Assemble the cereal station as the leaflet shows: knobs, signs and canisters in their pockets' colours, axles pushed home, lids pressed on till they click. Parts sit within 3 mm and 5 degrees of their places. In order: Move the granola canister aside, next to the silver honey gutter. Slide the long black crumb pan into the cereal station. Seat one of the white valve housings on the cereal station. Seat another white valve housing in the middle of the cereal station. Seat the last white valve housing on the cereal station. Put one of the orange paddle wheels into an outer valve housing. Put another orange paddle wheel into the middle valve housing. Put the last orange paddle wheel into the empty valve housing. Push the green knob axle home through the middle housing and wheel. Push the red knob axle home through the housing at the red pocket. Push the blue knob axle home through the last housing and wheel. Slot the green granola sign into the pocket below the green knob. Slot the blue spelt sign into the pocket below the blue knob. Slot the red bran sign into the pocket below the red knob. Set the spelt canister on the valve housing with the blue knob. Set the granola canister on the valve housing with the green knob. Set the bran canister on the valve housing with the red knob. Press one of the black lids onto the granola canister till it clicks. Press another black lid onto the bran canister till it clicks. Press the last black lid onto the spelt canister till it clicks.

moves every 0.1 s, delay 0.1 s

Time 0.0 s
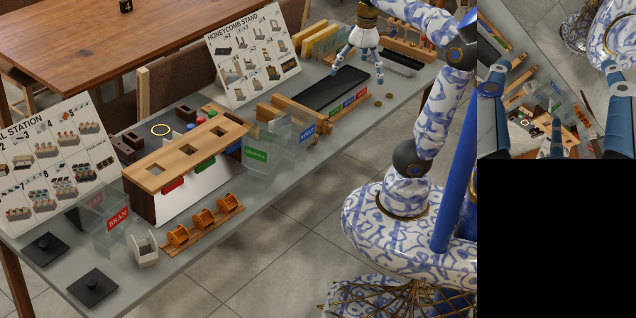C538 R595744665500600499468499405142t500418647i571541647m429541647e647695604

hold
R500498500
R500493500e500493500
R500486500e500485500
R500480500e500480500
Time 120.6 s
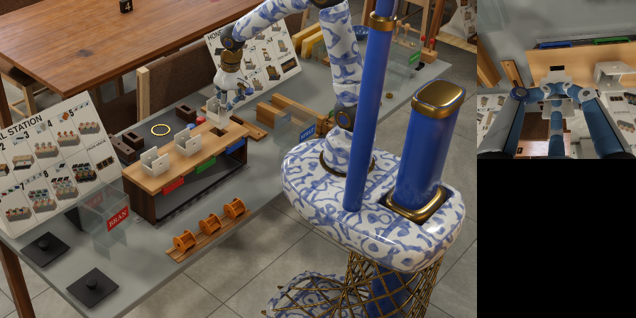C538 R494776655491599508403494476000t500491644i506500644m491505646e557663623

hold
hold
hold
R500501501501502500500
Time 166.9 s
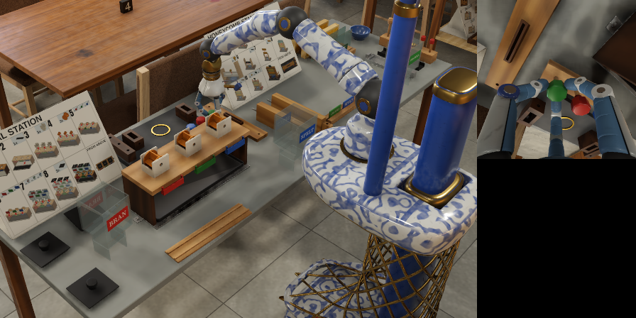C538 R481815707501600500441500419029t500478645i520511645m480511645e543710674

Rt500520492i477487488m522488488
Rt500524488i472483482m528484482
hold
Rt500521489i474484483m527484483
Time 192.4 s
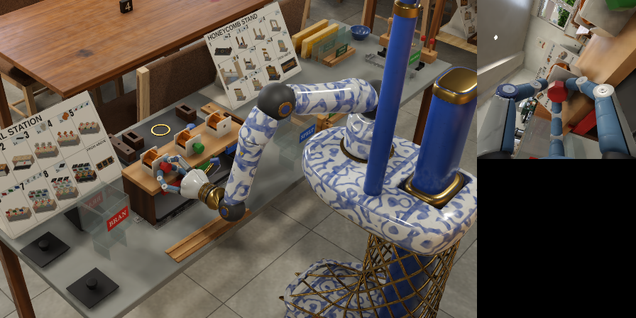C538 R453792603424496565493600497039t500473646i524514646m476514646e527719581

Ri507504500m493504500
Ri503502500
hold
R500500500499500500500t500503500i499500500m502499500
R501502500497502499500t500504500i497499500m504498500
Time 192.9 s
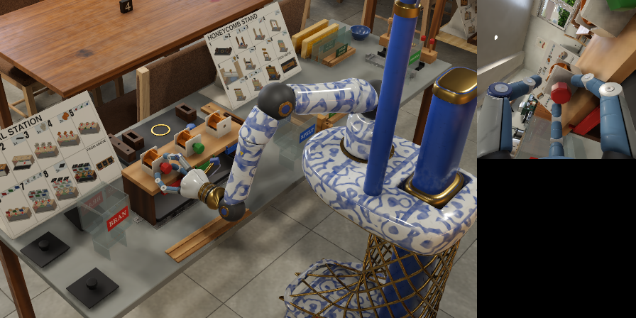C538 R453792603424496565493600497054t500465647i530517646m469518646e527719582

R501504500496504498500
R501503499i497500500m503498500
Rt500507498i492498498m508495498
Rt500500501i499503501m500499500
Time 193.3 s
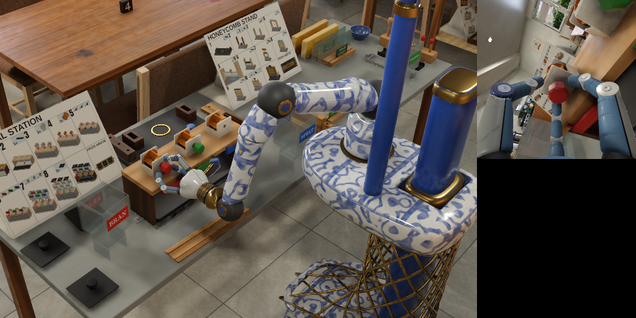C538 R453793603427500568495600494046t500469646i527513646m473516646e527719582

R500501500t500499500i500504501
Rt500500501i500503502m500500501
Rt500506500i494499501m506497501
Rt500508500
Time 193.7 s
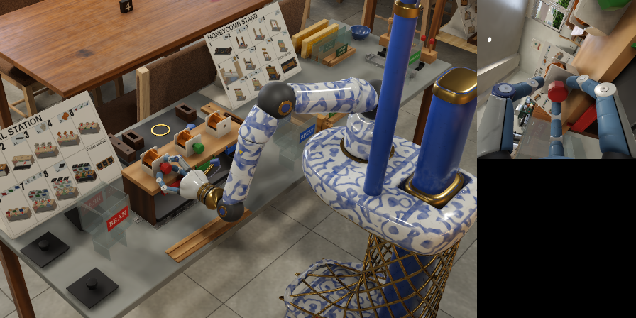C538 R453793603427500568495600494042t500471647i525512646m475514646e527719582

Rt500506498i491497497m507496497
Rt500514494i482490491m517490491
R500499500t500519491i475487485m524486486
Rt500520490i474486484m526486485
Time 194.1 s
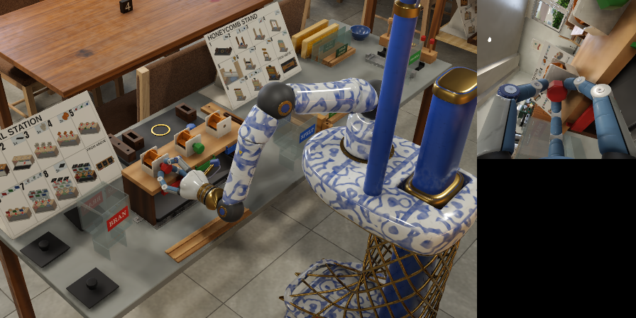C538 R453793603427500568494600493028t500479645i519510645m480511645e527719582

Ri474486484m526486484
Rt500519490i473486483
Rm526485484
hold
hold
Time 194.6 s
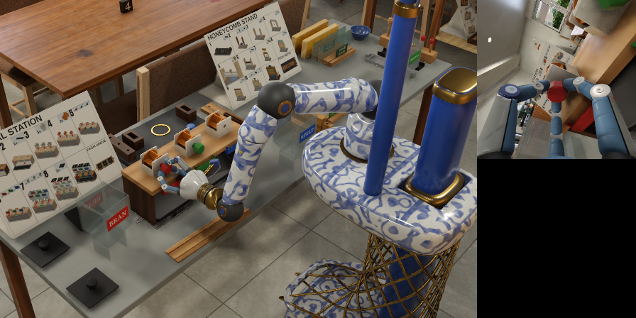C538 R453793603427500568494600493027t500480645i519510645m480511645e527719582

R500499501502500498500
R500499501504500496500
R500499500505500495500
R500500500506500495500
R500500500506500495500
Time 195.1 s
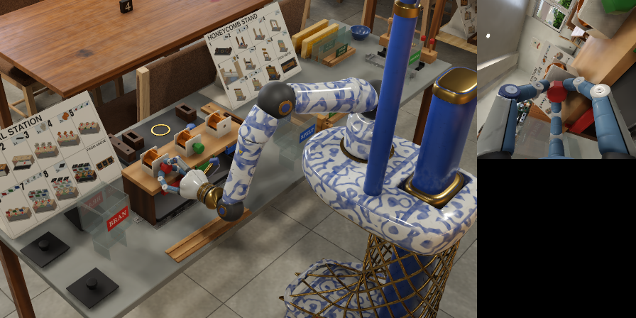C538 R453793603427501568500600499027t500480645i519510645m480511645e527719581

R500499500505500495500
R500499500505501495500
R501499500505501495500
R500500500503500497500
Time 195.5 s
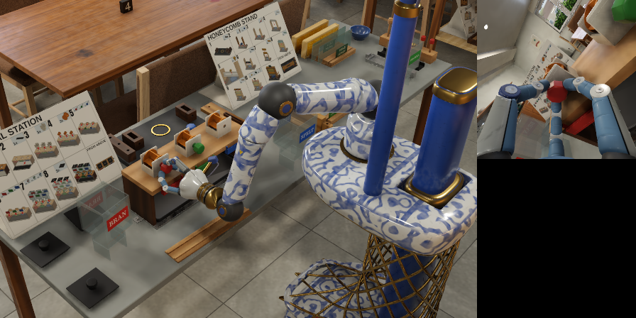C538 R453793603427500569508599507027t500480645i519510645m480511645e528719581

hold
R500500501498500503500
R500499501495500505500
R499499502493500506500
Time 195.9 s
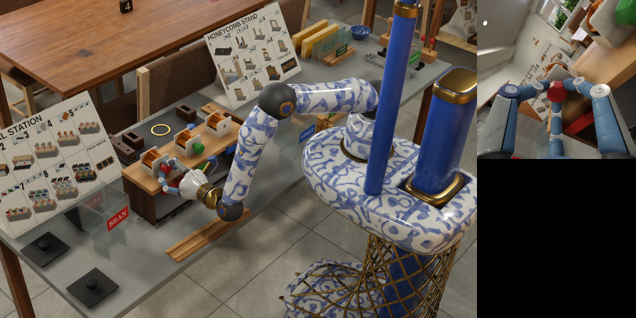C538 R453793603427500568507600507027t500480645i519510645m480511645e527719581

R499499502493500506500
R499500501496500504500
hold
R500500500
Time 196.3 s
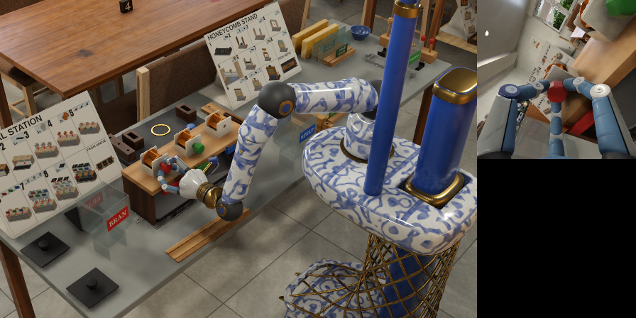C538 R453793603427501568500600499027t500480645i519510645m480511645e527719582

hold
Rt500515493i479490488m521489489
Rt500505498i492496497m507496497
R500498501t500499500i501500500m499500500
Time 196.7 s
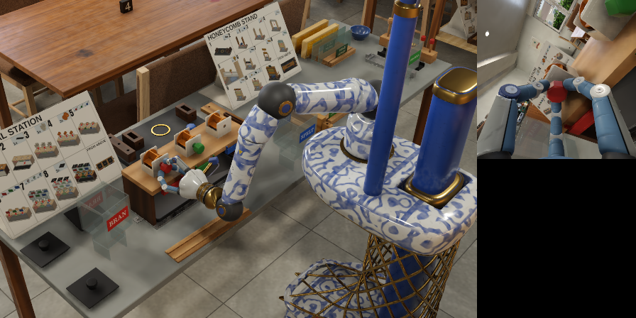C538 R453793603427501568500600499027t500479645i519510645m480511645e527719582

Rt500499500i501500500m499500500
R499498500t500498500i501501500m499501500
Rt500498500i502501500m499501500
R500498500t500494500i505503500m495503500
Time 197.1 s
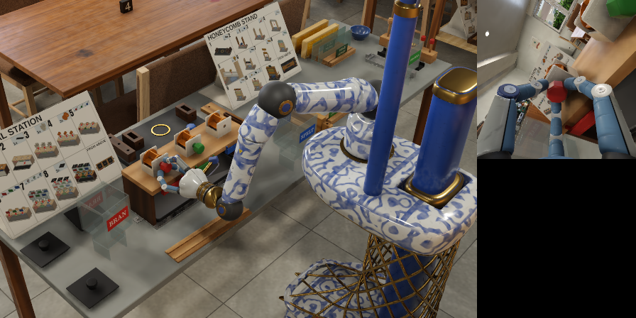C538 R453792603427501568500600499032t500477645i521511646m478512646e527718582

Rt500490500i510507500m490506500
R500498501t500490501m491505501
R500499500t500493501i506504501m495503501
hold
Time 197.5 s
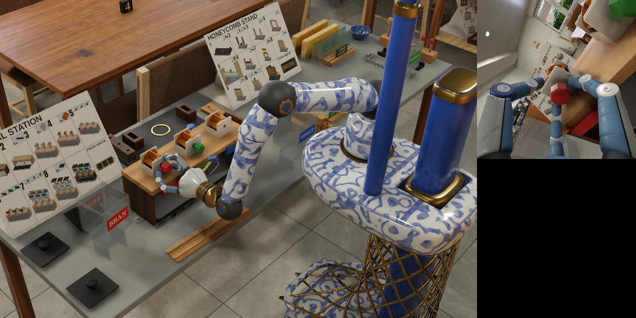C538 R453792604427501568500600500052t500467646i530517646m470517646e527717582

hold
hold
R509500493t500499500
R517500485
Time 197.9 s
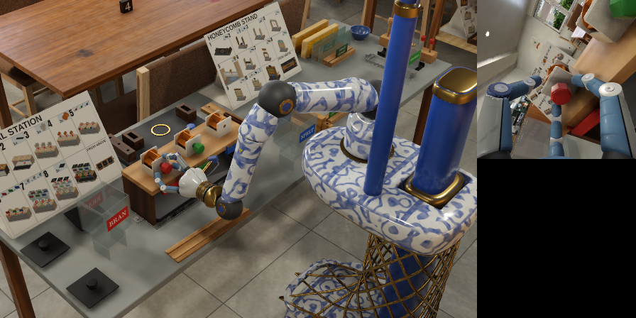C538 R454792602427501568500600500055t500465646i531518647m469518647e528717581

R520499481
R519500482
R511500489
R504500496
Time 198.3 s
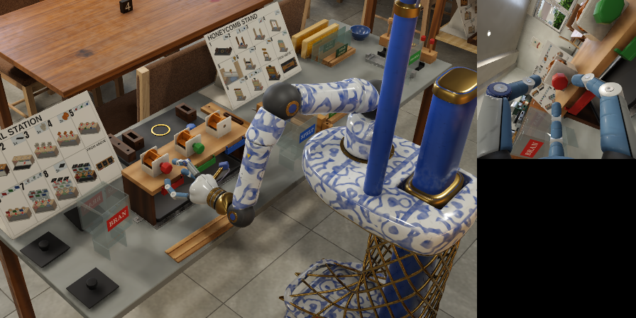C538 R461792596427501568500600500055t500464646i531518647m469518647e531716577

hold
hold
R500489501497502502500t500504500i495498500m504498500
R499477504495506504500e501484509
R499467512492510506500t500504500i496498500m504498500
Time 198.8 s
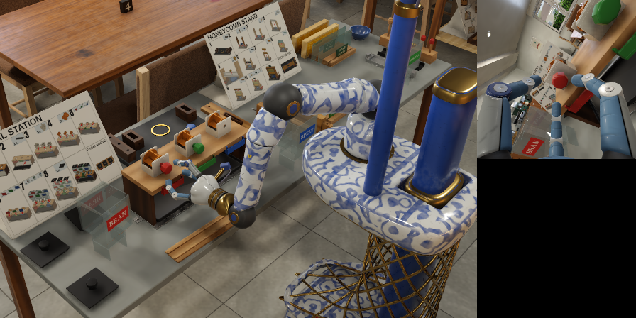C538 R461789596428501570498600497052t500466646i529517647m471517647e531713578

R498464522489513508500t500504499i494496498m506497498
R497468535485517509500t500501500i500499500m501499500
R496474548481521510500t500503500i495497499m504497499
R495479556477523509500t500500501i502501501m498501501
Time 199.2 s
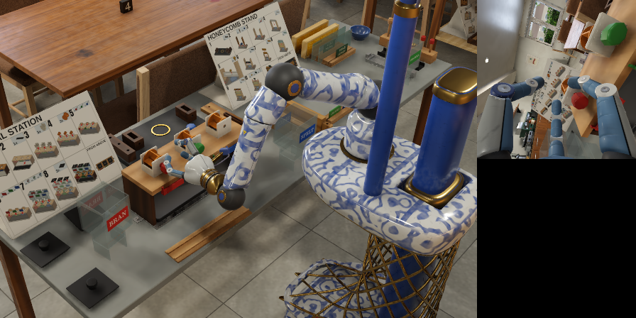C538 R461775607445508583485597480043t500470646i525514646m475515646e531702589

R496483560474524508500
R497486562471525507500
R498490562469523506500t500499500
R499494563466522504500
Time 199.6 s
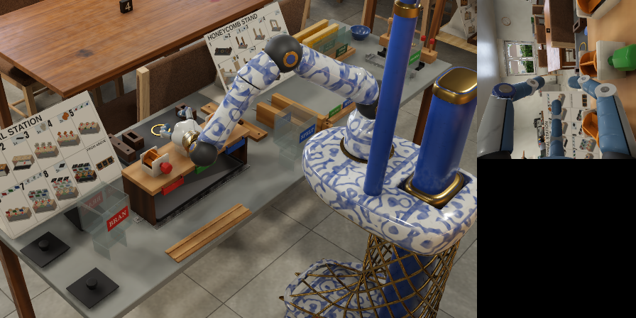C538 R459770633473538589463581454044t500470647i526515647m474515647e532691608

R500499562465519502500
R501505562465516501500e512490563
R503512562464514500500
R505521561463511499500
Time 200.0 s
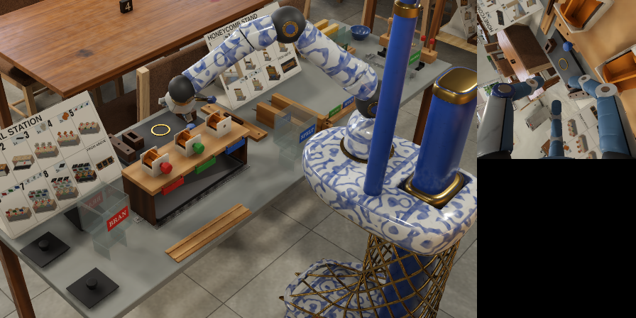C538 R459772658494577563445550433045t500469647i526515647m473515647e536687634

R507529559464509498500
R508535552467506498500
R508540545471503499500
R507541531479501501500
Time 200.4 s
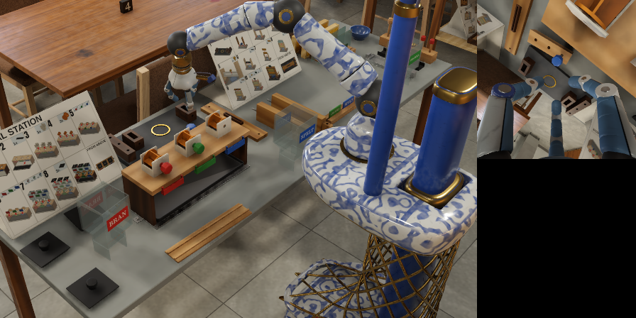C538 R462785680502598519437516424045t500469647i526515647m473515647e537700660

R505539519485500502500
R503531507
R502523502497500501500
R501513499
